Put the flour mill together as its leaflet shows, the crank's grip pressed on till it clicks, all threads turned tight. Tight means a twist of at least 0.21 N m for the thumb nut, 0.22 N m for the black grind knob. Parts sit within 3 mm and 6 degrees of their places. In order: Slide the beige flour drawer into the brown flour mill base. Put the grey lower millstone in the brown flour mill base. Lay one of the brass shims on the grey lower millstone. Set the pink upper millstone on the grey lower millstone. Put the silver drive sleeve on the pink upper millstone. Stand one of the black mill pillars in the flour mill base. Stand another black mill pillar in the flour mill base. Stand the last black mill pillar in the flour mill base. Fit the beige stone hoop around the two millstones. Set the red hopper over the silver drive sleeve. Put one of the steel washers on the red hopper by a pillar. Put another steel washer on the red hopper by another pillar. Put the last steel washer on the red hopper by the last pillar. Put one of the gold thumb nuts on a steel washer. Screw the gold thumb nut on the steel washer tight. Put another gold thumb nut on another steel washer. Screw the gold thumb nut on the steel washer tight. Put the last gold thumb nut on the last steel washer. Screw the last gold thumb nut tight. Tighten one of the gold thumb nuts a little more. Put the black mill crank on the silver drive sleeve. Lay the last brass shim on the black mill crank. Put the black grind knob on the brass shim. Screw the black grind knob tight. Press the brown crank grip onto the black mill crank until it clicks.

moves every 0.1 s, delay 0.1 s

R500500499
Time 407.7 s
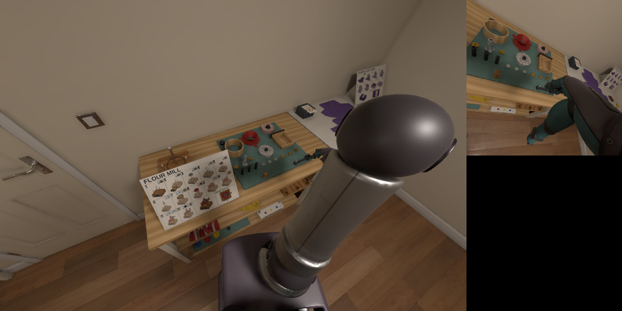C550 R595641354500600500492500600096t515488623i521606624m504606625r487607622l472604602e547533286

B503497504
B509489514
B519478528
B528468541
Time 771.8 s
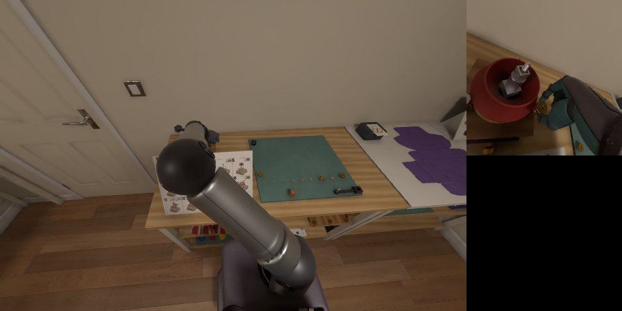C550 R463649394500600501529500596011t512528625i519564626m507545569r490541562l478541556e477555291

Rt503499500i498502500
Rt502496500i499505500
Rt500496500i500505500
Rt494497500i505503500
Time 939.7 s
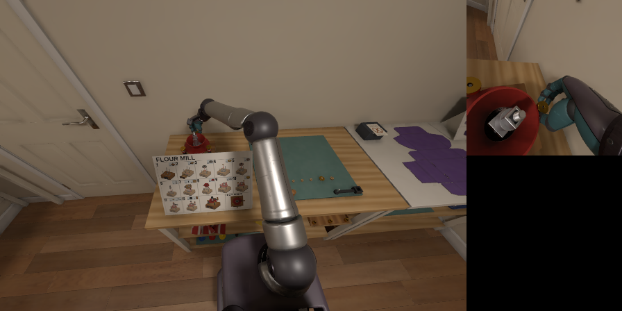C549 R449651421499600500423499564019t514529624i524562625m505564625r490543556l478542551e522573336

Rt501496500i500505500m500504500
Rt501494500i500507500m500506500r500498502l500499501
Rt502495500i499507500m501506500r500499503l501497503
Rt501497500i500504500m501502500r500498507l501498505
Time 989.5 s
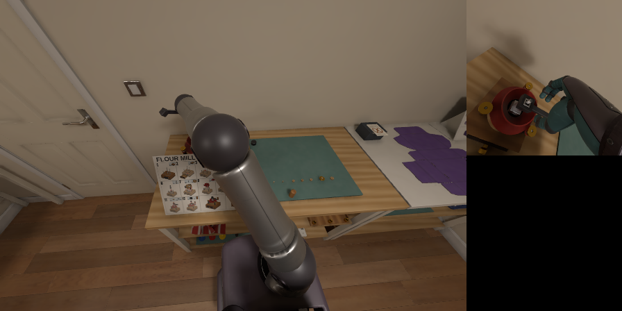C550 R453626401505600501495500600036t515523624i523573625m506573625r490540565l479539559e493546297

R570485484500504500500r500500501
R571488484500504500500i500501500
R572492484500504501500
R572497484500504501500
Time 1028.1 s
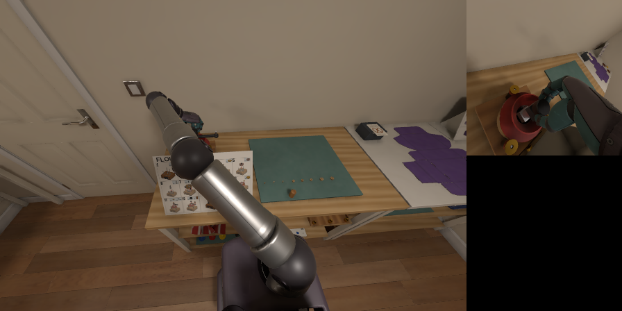C550 R445629402500600501581500559029t514524624i524568625m507569626r490543556l478542551e473571308

R502498499500458500500t500495500i500505500m500505500
R502498498500443500500t501493500i500508500m500508500r500498504l500498504
R502500498500435500500t501495500i500505500m500505500r500499504l500499503
R501500498500432500500i500503500r500498507l501498506
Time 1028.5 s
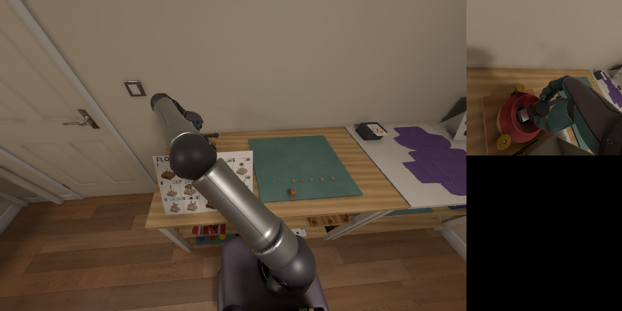C550 R445629402500600500556500583039t514519625i523574626m507574626r490543557l478541552e477561302

R501501498500430500500r500500504l501500503
R501500498501432500500r500500503l500500503
R501498498501434501500r500500502l500500502
R501497499501436501500t500501500r500500502
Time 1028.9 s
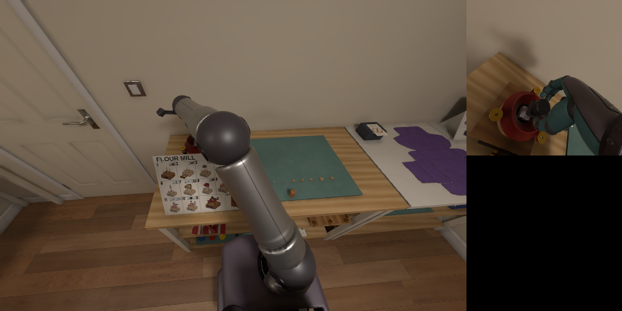C550 R445630402501600498483502599045t515517625i523576625m507577626r490541563l478540557e495548304

R501496499501436502500
R501496500501435502500r500500502l501500501
R501495500501433503500r500499501
R502495501500432503500r500499501
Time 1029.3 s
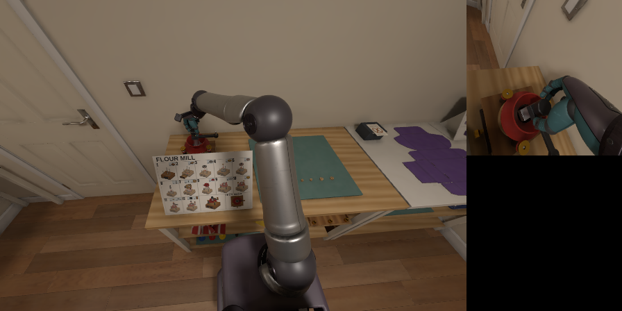C549 R451631401502600500418502557044t515517625i523576625m507577626r490541565l479540559e526554323

R503496501500431502500
R504498500500442502500
R504500500500462502500
R504500499
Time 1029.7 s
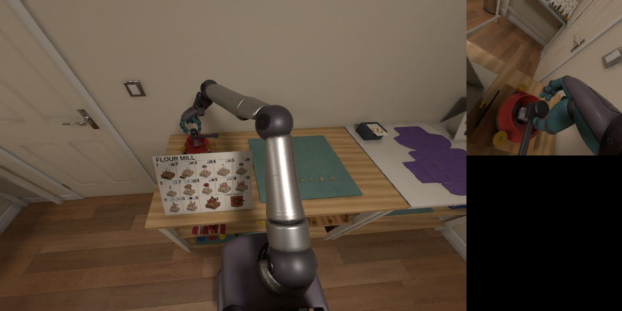C549 R450630402501600501400501496044t515517625i523576625m507577626r490540566l479540559e529568334

hold
hold
hold
hold
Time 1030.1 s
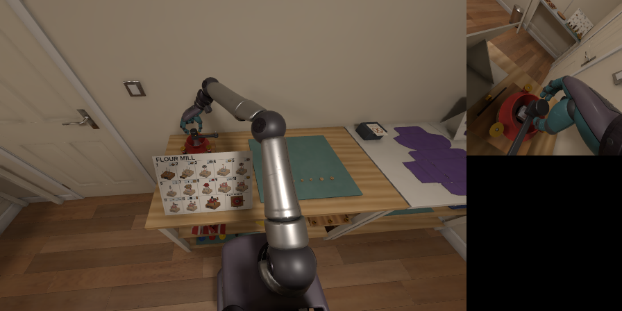C549 R451630402500600501402500480044t515517625i523576625m507577626r490540566l479540559e527573337

hold
R501499498
R500499498
hold
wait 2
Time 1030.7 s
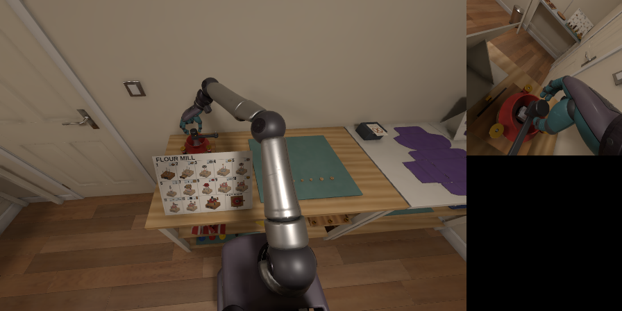C549 R451630401500600501402500480044t515517625i523576625m507577626r490540566l479540559e527573337

hold
R502499499499500500500t500505500i500495500m500494500
R502499500499502500500
R502499500499513500500t500505500i500495500m500494500
R502499500500525500500t500505500i500495500m500495500
R502499498500535500500t500503499i500499499m500498499
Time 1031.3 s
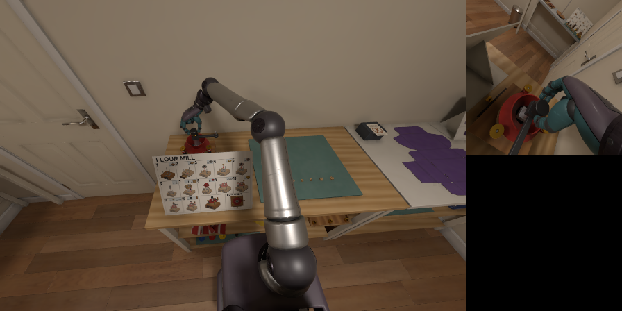C549 R451630402500600500401500483035t515521625i523572625m507571626r490540566l479540559e527573337

R502499498500539500500t501509498i500496499m499496498r500500498l500500499
R502499498500540500500t502517495i499493498m499493497r500500497l500500497
R501498499501540500500t502521494i499490498m499490496
R501498499501540500500i499491498r500500497
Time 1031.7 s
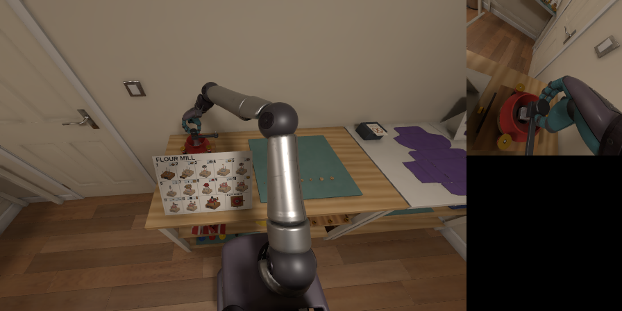C549 R451630402500600499403501524029t515525624i523569625m506569625r490540564l479540558e531561329

R501498499501540500500t502521495i499490498m500489497r500500497l501501498
R501498499500540500500t502521494l501501498
R501498499500540500500r500500497l500501498
R501498499500540500500t502520494l500500498
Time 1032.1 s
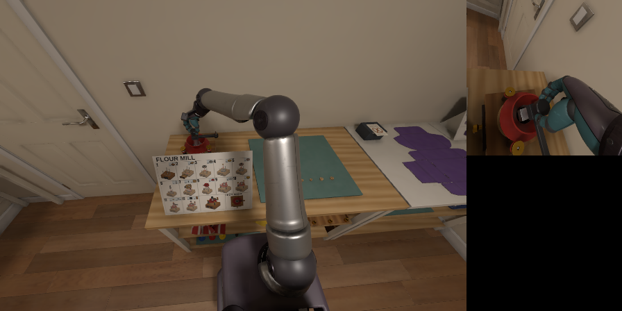C549 R451630402500600499423501563027t515525624i523568625m506568625r490540561l479540555e524551319

R501498499501541499500t502518495i499492498m500491497r500501497l500500498
R501498499501541499500t502517495i499493498l500501498
R501498499501541499500t502516496m500492497l500501498
R501498499500540500500t502515496i499494498r499501498
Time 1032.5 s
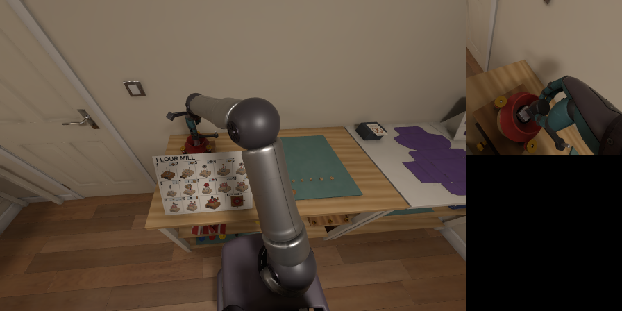C549 R451630402500600499458501591028t515525624i524568625m506568625r490541558l479541553e510547308

R501498499500540500500
R501498499500541499500r499501499
R501498499500541499500t502517495i499492498r500502499
R501498499501541499500t502519495m499491497
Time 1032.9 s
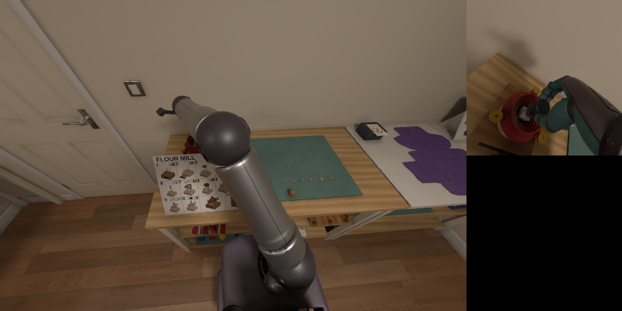C550 R445629402499600499501501600028t515525624i524568625m506568625r490542556l478542551e490549302

R501498499501540499500t502520494i499491498
R501498499500540499500m500490496
R501498499500540500500
R501498499500541500500
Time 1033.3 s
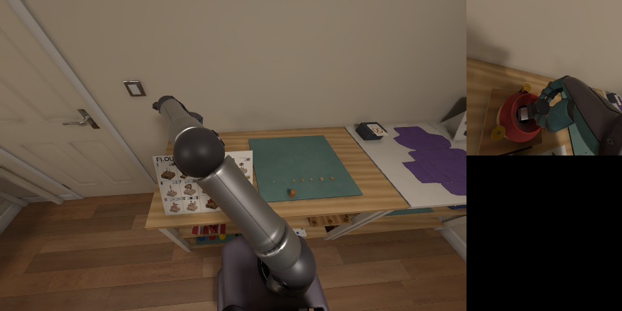C550 R445629402500600500550500587027t515525624i524567625m506568625r490543556l478542551e477561302

R501498499500539500500
R501498499500528500500t502519495i499492498m499491497
R501498499500516500500t502514497i499494499m499493498
Rt501505499i500498499m500497499
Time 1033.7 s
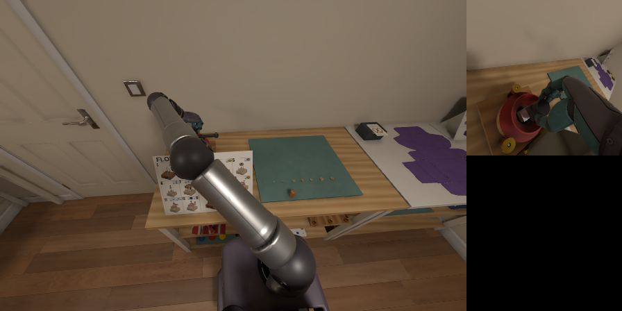C550 R445629402500600500578500563027t514525624i524567625m507568625r490543556l478542551e473570307

R502498499500497500500t501499500i500501500m501501500
R502498499499478501500t500497500i500503500m501503500
R502498499499458501500t500495500i500505500m500505500e521456476
R502498498499442500500t500494500i500507500m500508500r500498504l500499501
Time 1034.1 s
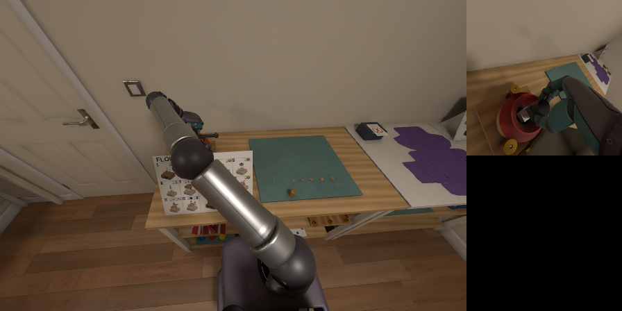C550 R445629402500600500577500564032t514523624i524569625m507570625r490543556l478542551e473570307

R502499498500435500500t501494500m499506500r500499503l501498505
R501500498501432500500t501497500m500503500r500498507l500499504
R501501498500431501500r500500504l500499503
R501500497500432501500t500501500r500499503l500500502
